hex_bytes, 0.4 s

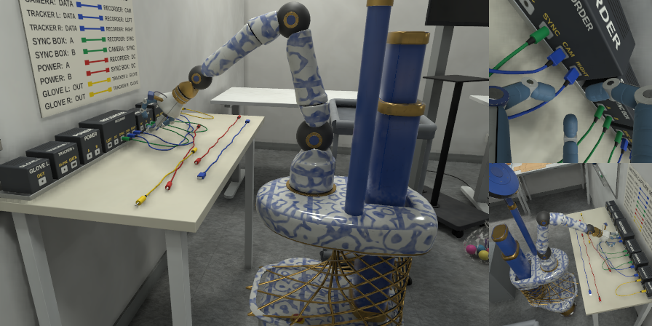R -324 294 1177, -74 64 18, -7 -34 94, 40, tips 0 -28 133, 24 14 133, -24 14 133. Base. Camera 1156, 0 35 94, 100 -1 0

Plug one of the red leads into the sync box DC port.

7568A17166CD70E950B7D800800800800800800800800800800800800
